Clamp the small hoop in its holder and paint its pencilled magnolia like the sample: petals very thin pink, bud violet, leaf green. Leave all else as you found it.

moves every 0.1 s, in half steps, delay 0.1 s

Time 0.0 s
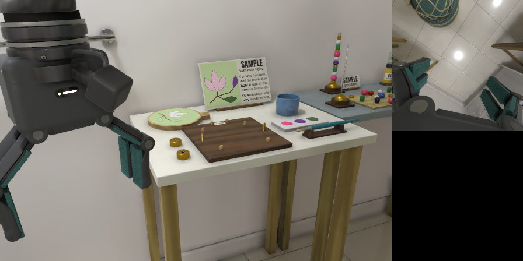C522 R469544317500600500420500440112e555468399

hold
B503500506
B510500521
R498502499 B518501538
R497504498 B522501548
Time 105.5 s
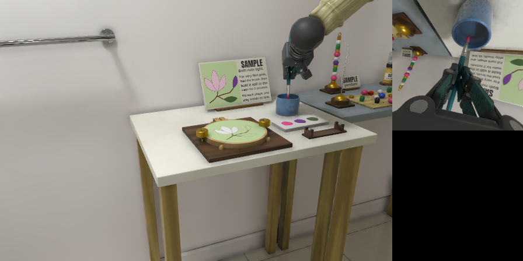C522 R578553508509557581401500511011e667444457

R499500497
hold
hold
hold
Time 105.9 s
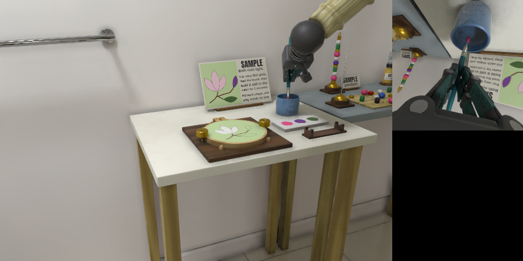C522 R578553508508558581401500510011e667445457

hold
hold
hold
hold
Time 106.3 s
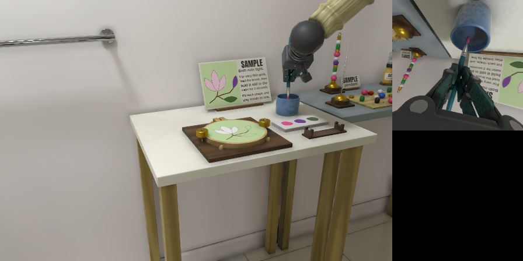C522 R578553508508558581401500510011e667445457

hold
R498494499
R498472499
R494450494e517480487
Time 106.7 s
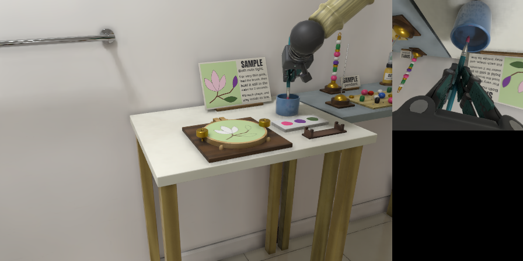C522 R578553508508558581401500510011e667443456

R465448472498492499500e498474487
R431458449497482498500e472468488
R405476433495476497500e447470491
R396490425494472499500e435478496
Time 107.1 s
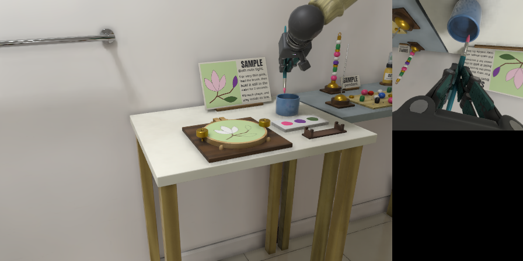C522 R566542499500559581400501499011e662437454

R395500422494472499500e431482498
R397502423494472499500e429486497
R394504424493470500500
R394500424493470500500
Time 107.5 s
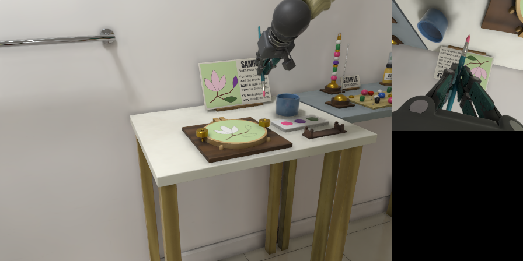C522 R543543483485563576402502479011e646434453

R395500422494472499500e427492493
R393500421494472499500
R395504422493472500500
R400506426495472501500
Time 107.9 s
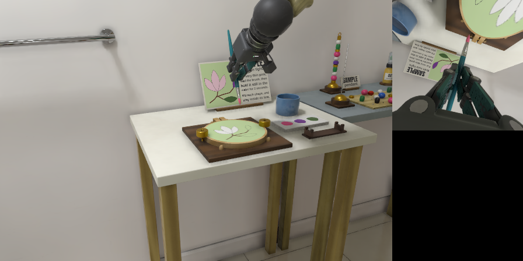C522 R523543468472566570408502462011e629431450

R421524441496478500500e438514498
R450542463496486500500e453528509
R477550484497492501500
R493544496
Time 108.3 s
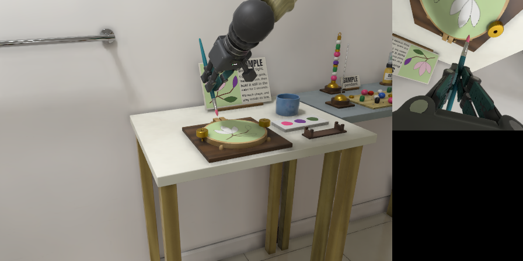C522 R509550458463568563414501450011e618435450

R501526498
hold
R500500500
hold
